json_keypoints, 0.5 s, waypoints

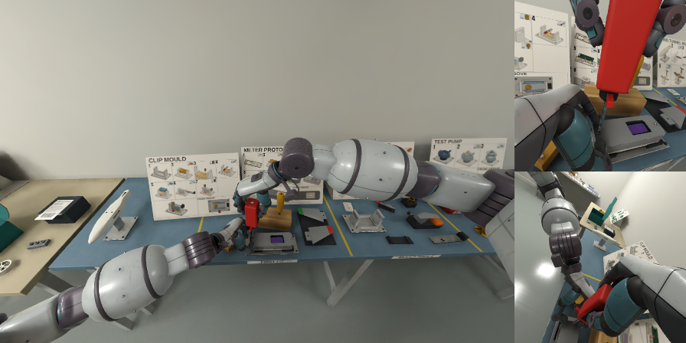R 517 0 228, 3 1 -100, 26 97 2, 35, tips 27 29 153, 29 85 154, 5 84 154. L 519 -2 46, 1 -65 -76, -100 1 -2, 19, tips 23 -28 131, 26 -81 135, 9 -54 93. Base. Camera 134 -3 689, 79 -3 -61, -4 -100 0
{"right": {"points": [513.8, -1.9, 347.9, 510.0, -27.0, 227.4, 524.2, 26.5, 228.5], "thumb": [27.2, 28.8, 153.4], "index": [29.4, 85.0, 154.1], "middle": [5.4, 84.1, 153.9]}, "left": {"points": [517.5, 75.9, 137.9, 499.5, -1.6, 45.9, 538.6, -1.8, 46.8], "thumb": [23.3, -27.8, 131.2], "index": [26.0, -80.5, 134.6], "middle": [8.7, -54.1, 92.8]}, "base": [0.0, 0.0, 0.000]}

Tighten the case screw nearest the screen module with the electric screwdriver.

{"right": {"points": [514.3, -1.4, 358.1, 514.0, -19.9, 237.8, 519.8, 20.6, 238.5], "thumb": [25.4, 63.0, 142.4], "index": [28.5, 63.7, 148.0], "middle": [6.2, 73.6, 150.8]}, "left": {"points": [515.9, 75.8, 133.5, 497.8, -1.1, 40.8, 538.9, -1.1, 41.9], "thumb": [20.8, -25.7, 131.9], "index": [26.1, -81.2, 135.4], "middle": [8.0, -53.9, 92.8]}, "base": [0.9, 0.3, 0.000]}
